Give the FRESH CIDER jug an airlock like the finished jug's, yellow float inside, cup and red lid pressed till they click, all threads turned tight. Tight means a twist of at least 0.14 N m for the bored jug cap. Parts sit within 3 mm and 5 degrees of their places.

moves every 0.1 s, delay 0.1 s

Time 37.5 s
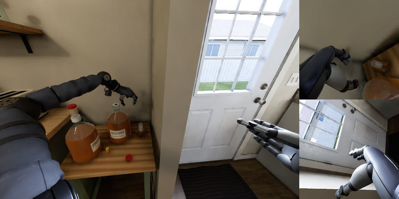C524 R574548310459499591586533539096t515488623i521606624m504606625r487607622l472604602e608609237 L465577399499596530404507475050t516486624i524420626m506421626r490460564l479461558e398544318

L526545506501499503500
L524545507501499504500
L521543507501499503500
L516539506501500502500
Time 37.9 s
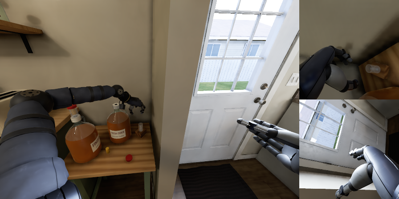C524 R574548310459499591586533539096t515488623i521606624m504606625r487607622l472604602e608609237 L478599402493594532404502474050t516486624i524420626m506421626r490460566l479461560e406539324

L508531505
L502522503
L499511501
hold
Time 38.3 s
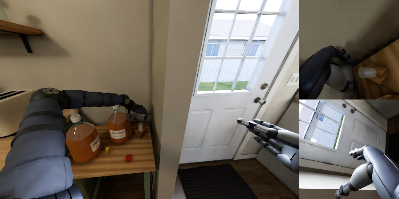C525 R574548310459499591586533539096t515488623i521606624m504606625r487607622l472604602e608609237 L483613404491594533404500474050t516486624i524420626m506421626r490460566l479461560e413540329

hold
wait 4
L501500499
hold
hold
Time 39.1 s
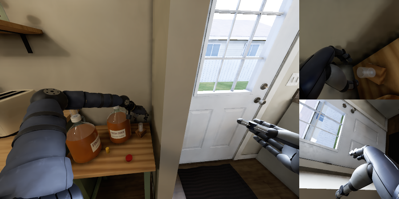C524 R574548310459499591586533539096t515488623i521606624m504606625r487607622l472604602e608609237 L483614404491594533404500474050t516486624i524420626m506421626r490460566l479461560e413541329

hold
L499510502500499501500
L499520504
L500523504
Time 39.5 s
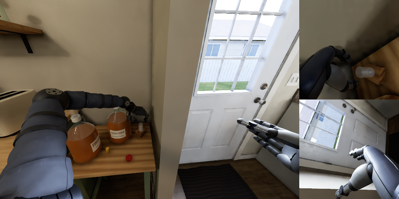C524 R574548310459499591586533539096t515488623i521606624m504606625r487607622l472604602e608609237 L483617405490594533404499473050t516486624i524420626m506421626r490460566l479461560e413541330

L500522504
L500520503
L499519502
L499518502
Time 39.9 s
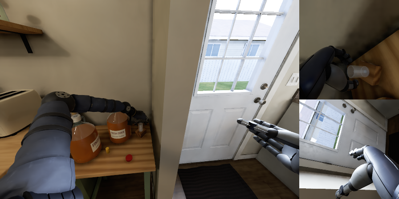C524 R574548310459499591586533539096t515488623i521606624m504606625r487607622l472604602e608609237 L482626406490594533404499473050t516486624i524420626m506421626r490460566l479461560e416545333

L499515502
L500508501
L500502501
L500500500
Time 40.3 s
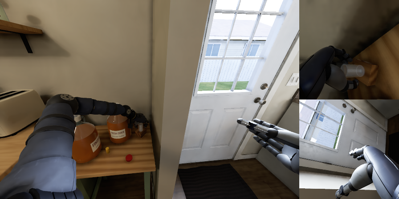C525 R574548310459499591586533539096t515488623i521606624m504606625r487607622l472604602e608609237 L482632407490594533404499473050t516486624i524420626m506421626r490460566l479461560e417548334

hold
Lt499496500i500505500m500505500
Lt499495500i500506500
Lt500495500i500506500m500505500
Lt500495500i500506500m500505500
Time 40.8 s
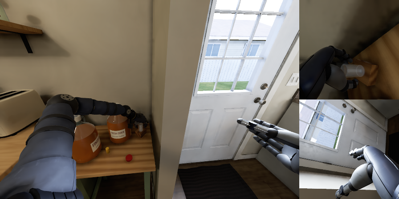C524 R574548310459499591586533539096t515488623i521606624m504606625r487607622l472604602e608609237 L482632407490594533404499473044t515483624i524424626m506425626r490460566l479461560e417548334

Lt500496500i500507500m500505500
Lt500496500i500507500m500505500
Lt500496500i500507500m500506500
Lt500500499i500502500m500506500
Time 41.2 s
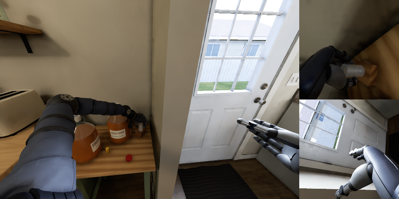C524 R574548310459499591586533539096t515488623i521606624m504606625r487607622l472604602e608609237 L482632407490594533404499473033t515479625i524431626m506430626r490460566l479461560e417548334

Lm500506500
Li499501499m500503500
Lt501487498i499509498m500504498r500500499l500500499
Lt502478496i498512497m499507497r500500497l500500497
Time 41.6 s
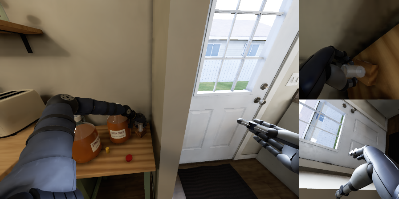C524 R574548310459499591586533539096t515488623i521606624m504606625r487607622l472604602e608609237 L482632407490594533404499473031t515480624i524433626m506436626r490460566l479461560e417548334

L500497500t502477495i498512497m499508496l501500497
L500487500i498513496r500500497
L500474499t501479495r500500497l501499498
L499461499l500500498e493484492
